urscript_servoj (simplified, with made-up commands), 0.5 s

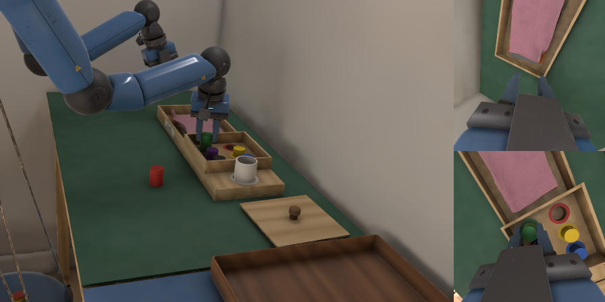R joints -19 24 79 14 -93 -53, 575 8 63, 9 29 -95, 96 -29 0, 31. L joints 15 10 108 5 -99 -93, 543 317 112, 35 0 -94, -92 -18 -34, 40. Torso joints 657. Base. Camera 156 -1178 563, 35 85 -39, 94 -33 11
right: servoj([-0.3240, 0.4253, 1.3813, 0.2449, -1.6211, -0.9171])
right: rq_move(171)
left: servoj([0.2557, 0.1807, 1.8864, 0.0857, -1.7232, -1.6193])
left: rq_move(146)
set_torso([0.657])
set_base([0.000, 0.000, 0.0000])

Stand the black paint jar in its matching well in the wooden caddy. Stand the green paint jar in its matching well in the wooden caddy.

right: servoj([-0.3220, 0.4243, 1.3660, 0.2451, -1.6056, -0.9230])
right: rq_move(180)
